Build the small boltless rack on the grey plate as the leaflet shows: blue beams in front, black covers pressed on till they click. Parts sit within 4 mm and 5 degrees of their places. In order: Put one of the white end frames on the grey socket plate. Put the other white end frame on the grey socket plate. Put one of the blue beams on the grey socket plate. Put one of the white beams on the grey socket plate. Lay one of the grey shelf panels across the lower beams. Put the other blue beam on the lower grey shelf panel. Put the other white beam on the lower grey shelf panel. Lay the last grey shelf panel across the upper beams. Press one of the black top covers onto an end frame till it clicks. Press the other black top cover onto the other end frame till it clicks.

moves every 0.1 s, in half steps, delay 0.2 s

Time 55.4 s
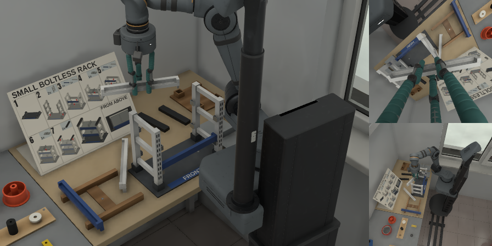C537 R473738616500600500431500428033e531676613

R562534552501468498500
R546552540499472498500
R532568530500476500500
R520580517502484499500
R509586508502492499500
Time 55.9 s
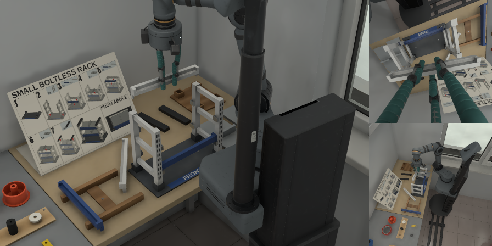C537 R491745631501600499457500410032e548675616

R502586501
R500582500
R500580500
R500580500
R498580501e473516515
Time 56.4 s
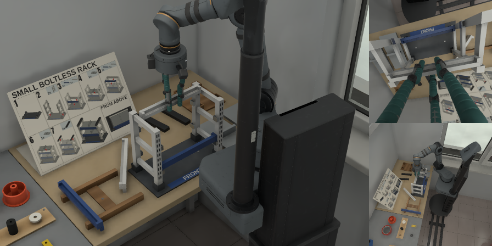C537 R494768633502600500464501407032e547675618

R498578501
R500578500
R500572500
R498554501
R498534501
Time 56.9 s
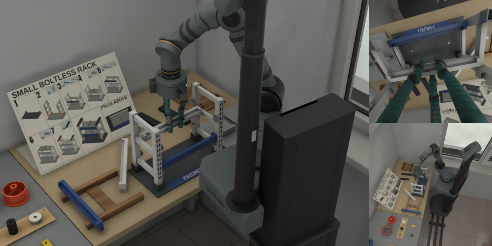C537 R494790633502600500464501407032e538679622

R500516500
hold
hold
hold
hold
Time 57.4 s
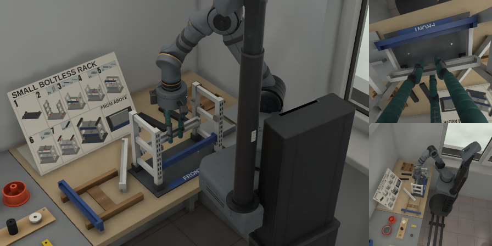C537 R494799633501600500464501407032e533682623

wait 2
R499498502
R497498505498502501500
R496498507
R494498508500504500500
R493500504
R492500502
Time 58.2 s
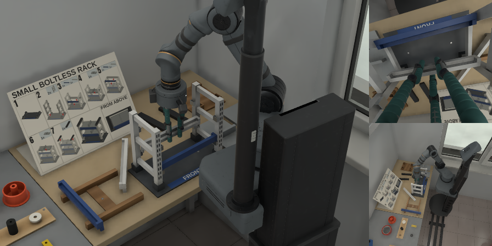C537 R493798635501600499463500407032e533682624

R492500507
R490498514501498502500
R490500516501496502500
R493502512500496500500
R495508506
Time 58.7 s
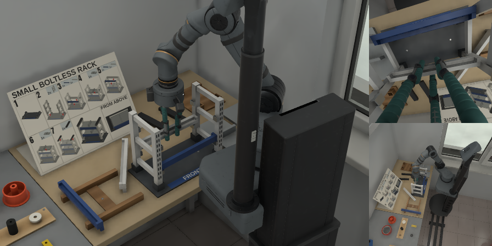C537 R491799637501600500463500407032e532683625

R499512502
R500518500
R500520500
R500516500
R500510500
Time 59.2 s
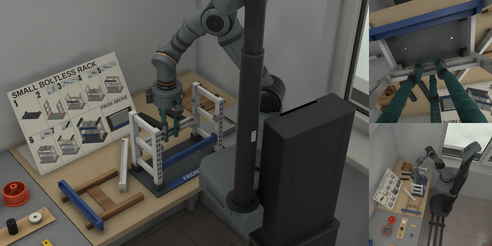C537 R490802638501600499464500407032e529685626

R500504500
hold
hold
R500502500500500500514
hold
hold
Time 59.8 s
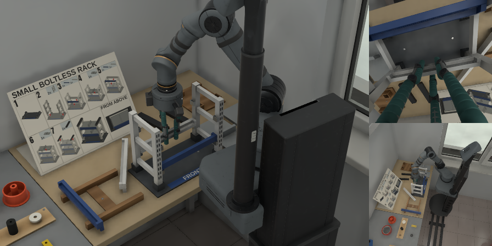C537 R490804638501600500464500407032e528686626

hold
hold
hold
R500486500
R500462500
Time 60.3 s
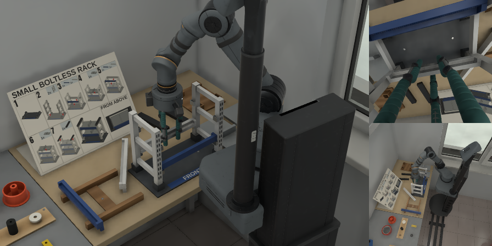C537 R490804638501600500464500407047e528686626

R500438500
R502420499
R502406501
R505398503
R515396508499500498493
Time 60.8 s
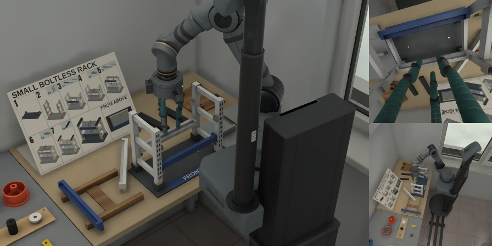C537 R490789638500600500464500407047e534681624

R529398514
R549412523
R566430532
R581448540
R593466543
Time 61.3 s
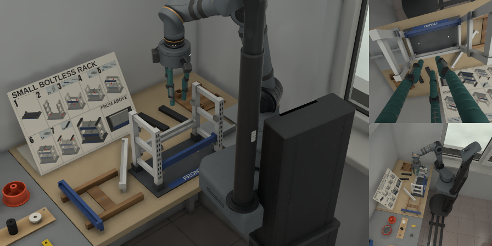C537 R498763642500600500465500406040e549675620

R598486547
R601502549
R596518548
R591532545501502498500
R581552538
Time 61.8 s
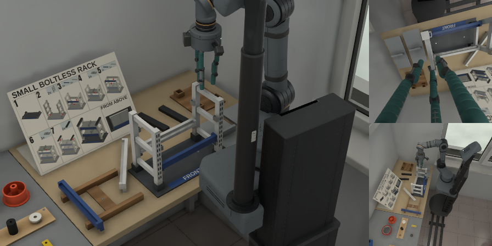C537 R523758654500600499465499407040e566674617

R564570531
R547586523
R530600516
R516606510e481516548
R506608505
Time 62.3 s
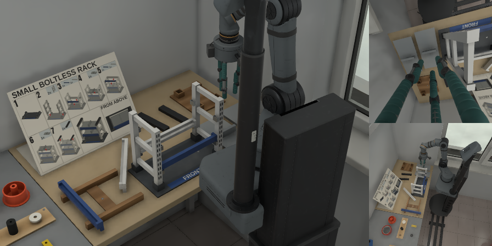C537 R541776663501600499464499407040e572674620

R500604500
R496596501
R496576501
R499550498
R499528498
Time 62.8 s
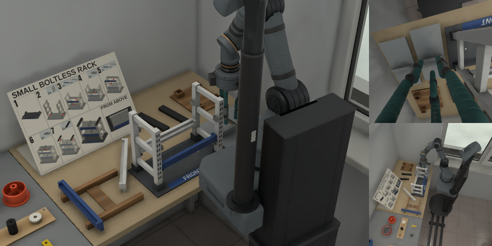C537 R543804663502600499464499407040e563681635

hold
hold
hold
hold
hold
R500514500
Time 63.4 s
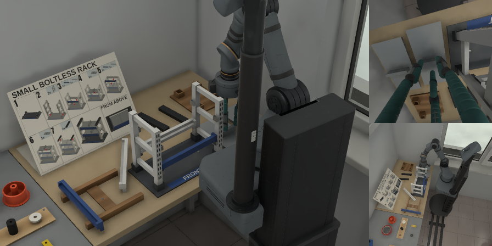C537 R542809663501600499464500407040e560684639

R500530500
R500540500498498501500
R498540501
R500530500
R500520500
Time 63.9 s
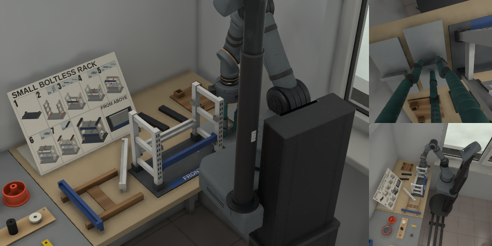C537 R542816663501600498465499406040e557687643

R500510500
hold
hold
R502500499500502500460
hold
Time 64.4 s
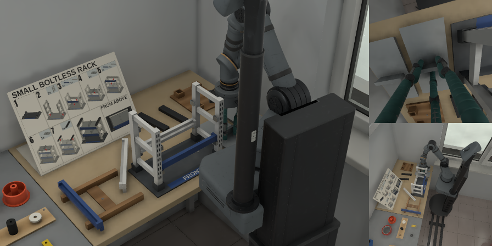C537 R542820663501600499465499406040e555690646

R500500500500500500500
hold
hold
hold
hold
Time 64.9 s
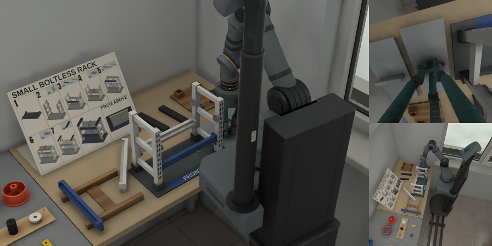C537 R542820663501600499464499407021e555690646

hold
hold
hold
R500474500
R500444500
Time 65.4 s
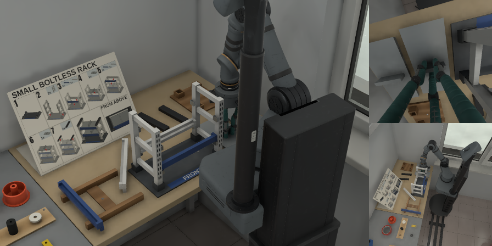C537 R542820663501600499464499407020e555690646

R500416500
R499398498
R499390498
R500390500
R500390500500502500500
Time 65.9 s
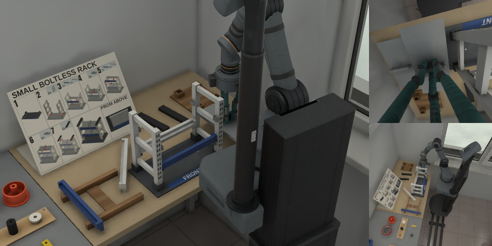C537 R542800663501600499464499407020e562681636

R500392500500504500500
R500398500499516498500
R500406500499528498500
R499412502502534499500
R498418501500536500500
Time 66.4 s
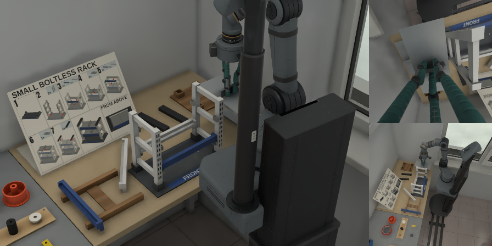C537 R542771663501600499456499410020e573674620

R498418499500538500500
R495420497500538500500
R487422491500538500500
R476428482500538500500e494502500
R460440472500538500500
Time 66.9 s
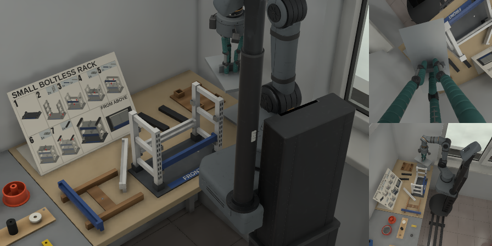C537 R542749663500600499429500430020e575674614

R448456461500538500500
R440472456500538500500
R437486450498538501500
R437494450498536501500
R437498450498536501500
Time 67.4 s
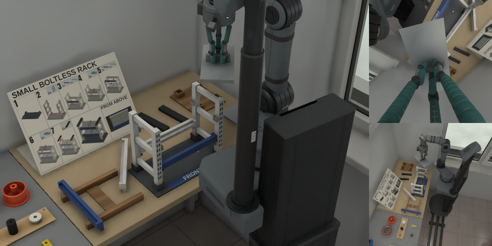C537 R529736653501600500408501460020e571674613

R437500450498538501500
R436500448500538500500
R437502450501538502500
R437508450499538502500
R442522453499536502500
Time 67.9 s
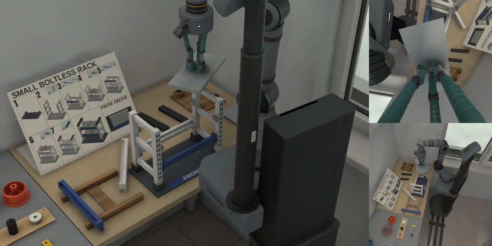C537 R512736640502600500400502494020e563674612

R448536459498536501500
R458554467498536501500e478498503
R470572478501534502500
R486584488501524502500
R494586495499512502500
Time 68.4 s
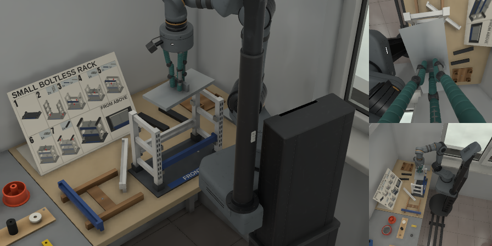C537 R498747629502600500404502528020e554674612

R498582501
R501576502
R502558501
R502536501
R502516501
